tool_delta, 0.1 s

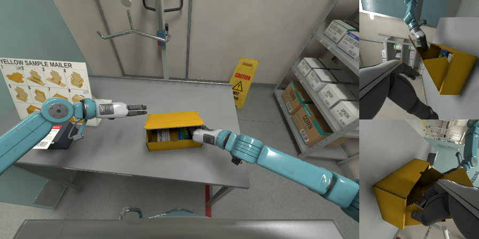R 80 487 339, -6 50 86, -100 0 -7, 0, tips 14 36 124, 19 48 124, 4 49 123. L -192 424 364, 19 77 61, -97 22 3, 96, tips 15 8 124, 21 -103 125, 4 -103 125. Base. Head 0 52. Camera 1452, 0 79 61, 100 0 0

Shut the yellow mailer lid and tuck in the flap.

R500500501500500500500t504515495i500489494m500496498 L505468537508518495500t500501500i500500500m500499500 B500500500
